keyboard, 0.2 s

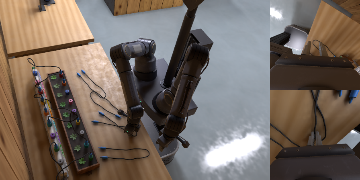R 144 1312 767, 0 100 0, 47 0 88, 4. L 293 1145 607, 0 100 0, -73 0 -69, 28. Base. Camera 1326, 10 76 64, 99 -13 0

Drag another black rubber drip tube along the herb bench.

R> w1 z17
